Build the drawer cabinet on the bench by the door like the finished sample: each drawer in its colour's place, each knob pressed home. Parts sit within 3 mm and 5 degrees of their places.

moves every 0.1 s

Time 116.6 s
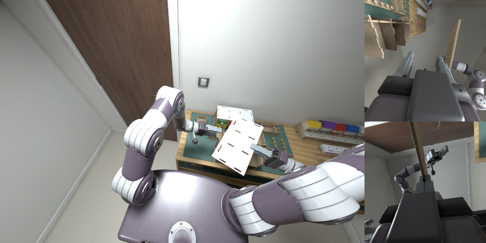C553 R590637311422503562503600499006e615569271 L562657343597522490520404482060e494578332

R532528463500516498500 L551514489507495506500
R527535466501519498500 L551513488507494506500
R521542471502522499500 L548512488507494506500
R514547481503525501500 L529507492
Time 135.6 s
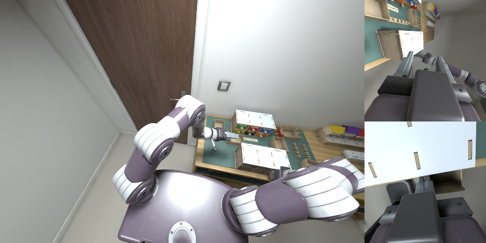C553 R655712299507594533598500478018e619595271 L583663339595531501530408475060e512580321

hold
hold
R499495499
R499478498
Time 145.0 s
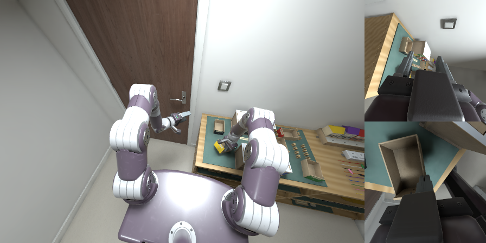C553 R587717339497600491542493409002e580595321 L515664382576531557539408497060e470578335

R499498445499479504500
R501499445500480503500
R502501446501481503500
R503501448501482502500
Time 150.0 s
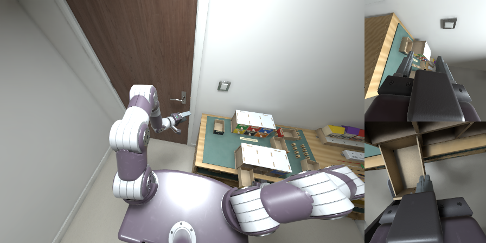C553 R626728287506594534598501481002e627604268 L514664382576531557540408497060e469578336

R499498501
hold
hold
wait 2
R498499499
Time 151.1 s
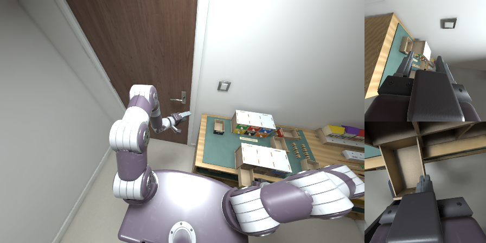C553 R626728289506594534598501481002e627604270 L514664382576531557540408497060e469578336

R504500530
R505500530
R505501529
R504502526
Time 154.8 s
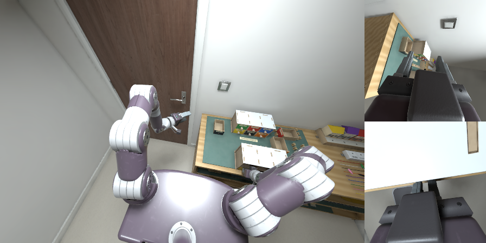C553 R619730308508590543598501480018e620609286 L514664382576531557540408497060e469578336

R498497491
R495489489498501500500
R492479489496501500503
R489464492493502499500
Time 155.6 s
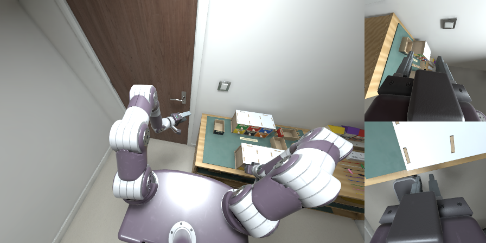C553 R613705305514594530597494475021e608581290 L515664382576531557540408497060e470578336

R489472541497501496500
R490485551
R491493555
R490499555501498502500
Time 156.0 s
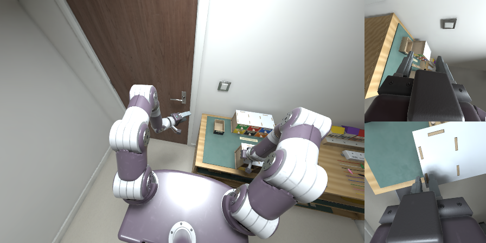C553 R609698324518595526596489474021e593574302 L515664382576531557540408497060e470578335

R490502555501497503500
R490504554501497503500
R491505555500497502500
R492507555500498502500e488522520
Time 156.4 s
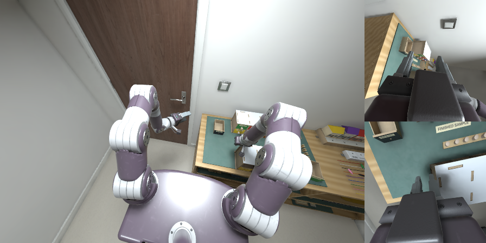C553 R605700348513595527597493478021e587579311 L515664382576531557540408497060e470578335

R492509555501498502500
R491509555
R491508555502498501500
R492509553502499501500
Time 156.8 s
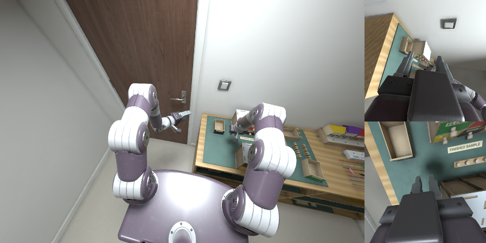C553 R602702371511595528598495480021e582588319 L515662382576531557540408497060e470576334

R493508551503499501500
R492506549505500502500
R491505544506500503500
R494503526504500503500
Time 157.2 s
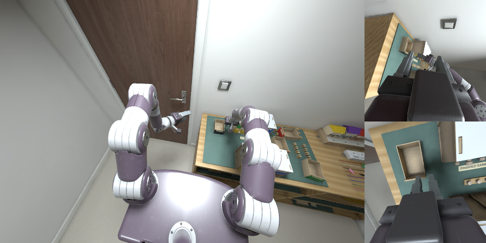C554 R599705392507594532598499480021e579602325 L515662381576531557540408497060e470576334

R499501509e499515499 Le500501502
hold
hold
hold
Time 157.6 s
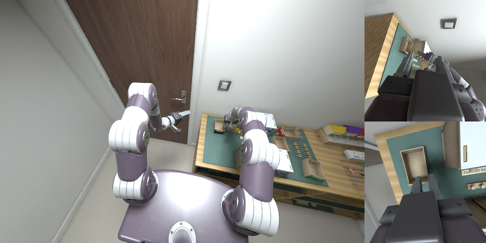C553 R598705395506594534598501480021e579604325 L515661381576531557540408497060e469576335

hold
hold
hold
R501499499
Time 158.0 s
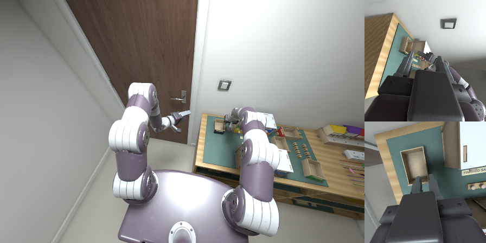C554 R598705395506594534598501480021e579605325 L515661382576531557540408497060e469576334

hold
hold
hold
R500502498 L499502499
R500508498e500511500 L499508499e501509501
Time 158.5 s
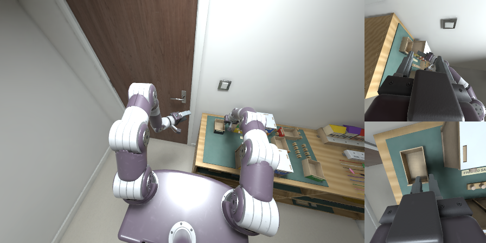C553 R599706395506594534598501480021e579605325 L514662382576531557540408497060e469576335

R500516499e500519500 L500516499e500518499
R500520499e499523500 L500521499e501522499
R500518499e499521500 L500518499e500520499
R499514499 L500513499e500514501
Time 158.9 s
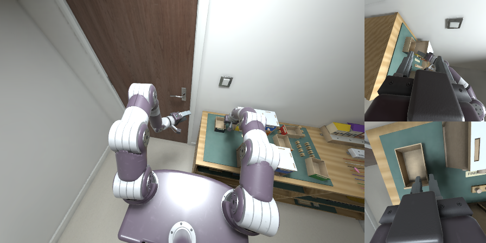C554 R599706394506594534598501480021e579604325 L514662381576531557540408497060e469575334

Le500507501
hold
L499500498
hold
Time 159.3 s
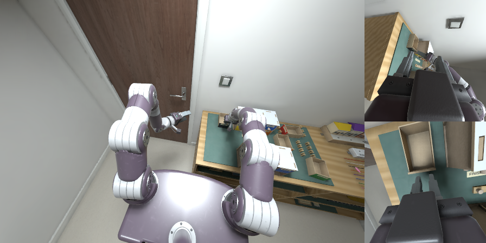C553 R599706395506594534598501480021e579605325 L514662381576531557540408497060e469576335

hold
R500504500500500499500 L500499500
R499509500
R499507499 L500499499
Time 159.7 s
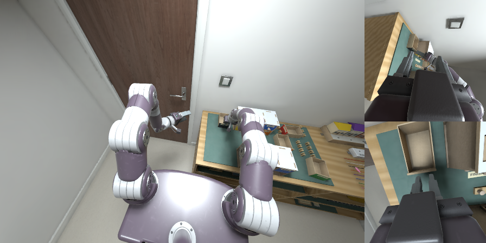C553 R598709395507594534598500480021e579607325 L514662382576531557540408497060e469576335

hold
hold
hold
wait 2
R493483508 L499484499
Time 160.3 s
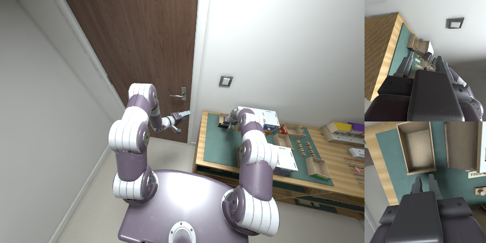C553 R598709395507594533598500480021e579608325 L514662381576531557540408498060e469576335

R487467517 L498469500
R484459521500501500500 L497462500500499500500
R484460520 L498464499
R484460522 L499476499
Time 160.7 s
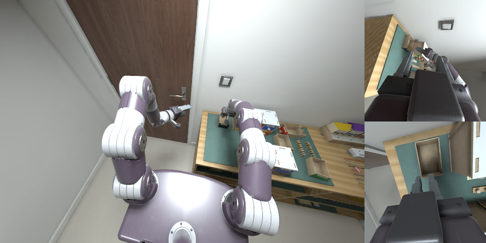C553 R592692405507594534598500479021e575602327 L514647382575531558540408498060e469564328

R485463520
R490477512
hold
hold
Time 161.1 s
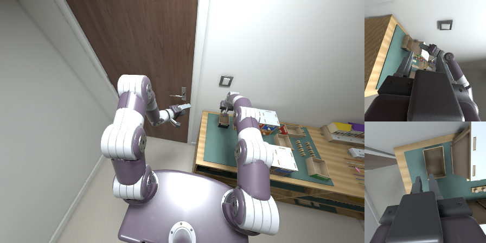C554 R589684409507594533598500479021e572600328 L514647382575531558540408498060e469563326

hold
hold
R500499499 L500499499
R500501499 L500501499
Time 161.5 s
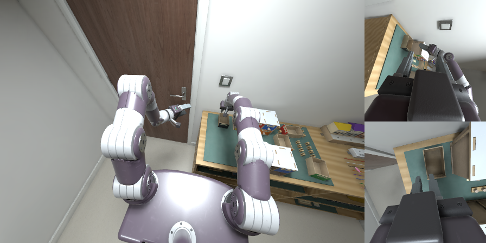C553 R589684410507594534598500479021e572600328 L514646382575531558540408498060e469563327

R500507499e500510501 L500507499e500509501
R500514499e500517500 L500515499e500517500
R500522498e499525500 L500522499e500524500
R500526498e500529500 L500526499e500527502
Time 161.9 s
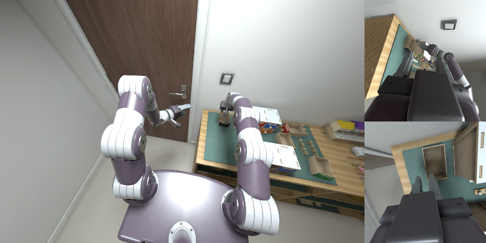C553 R589685409507594533598500479021e572600328 L514647382575531558540408498060e469562327

R500528499e500530501 L500527499e501528504
R500524499e500526501 L500524499e500525503
R500519498e499522500 L500519498e500521501
R499517498e499521500 L500518498e500520500
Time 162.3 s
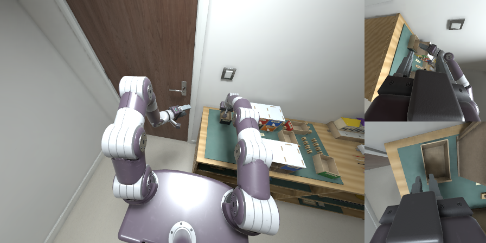C554 R589686409507594533598500479021e572601328 L514648382575531558540408498060e469563327

R499518498e499523500 L500519498e500521500
R500519499e500523500 L500519499e500521499
R500514499e500519500 L500514500e500517497
R500507499 L500506499
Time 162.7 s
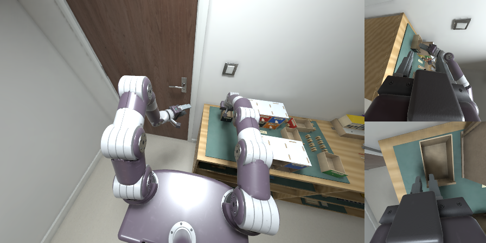C554 R589685409507594533598500479021e572600328 L514647382575531558540408498060e469563327

hold
hold
hold
hold
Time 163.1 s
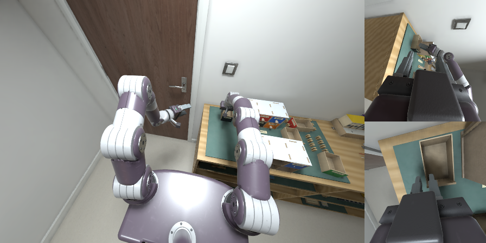C553 R589685410507594534598500479021e572601328 L514647382575531558540408498060e469563327

R500510496
R499521494
R500526498
R501522503
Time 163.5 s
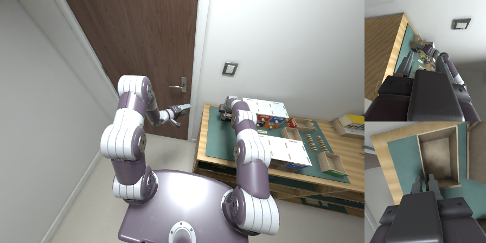C553 R589693409507594533598500479021e572606328 L514647382575531558540408498060e469563327

R501513503
R500504501
hold
R500498499501500500479
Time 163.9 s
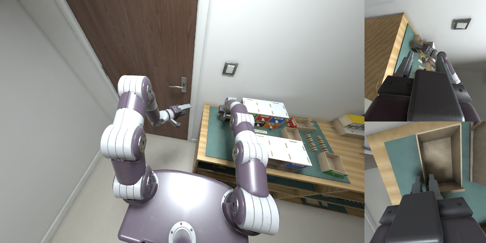C553 R589696410507594533598500479021e572611329 L514647382575531558540408498060e469563326

hold
hold
hold
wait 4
R499498498
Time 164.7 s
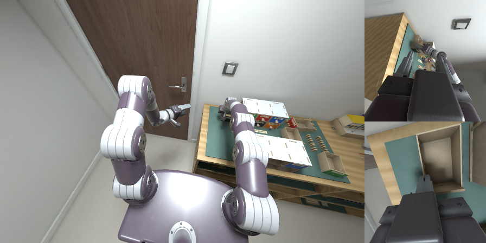C553 R589696410507594534598500479002e572611329 L514647382575531558540408498060e469563326

hold
hold
hold
R500494498
R500489497
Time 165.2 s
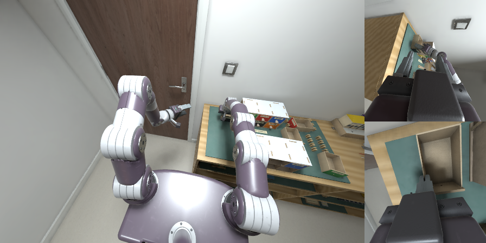C554 R589695410507594534598500479002e572610329 L514647382575531558540408498060e469563326

R500483493499500500500
R501480487497498501500
R504474478496496503500
R505470468495495504500
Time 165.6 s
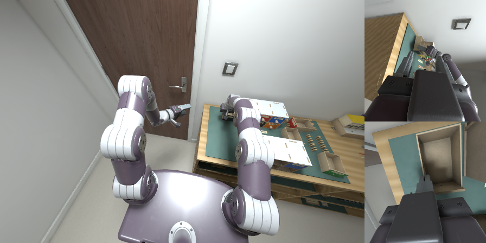C554 R590687405504595531598502482002e574599327 L514647382575531558540408498060e469563326

R505466462495495505500
R505465459495494505500
R505465457496494504500
R505465456497494504500
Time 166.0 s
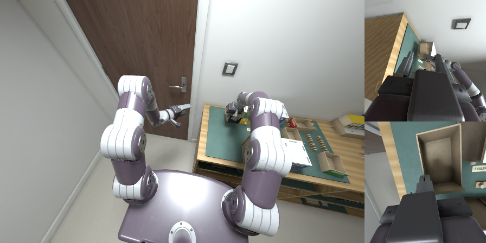C553 R592673389496596526599507490002e577578318 L514647382575531558540408498060e469563327

R505465455499494504500
R506466454500495503500
R508469453501496502500
R511471453501497502500
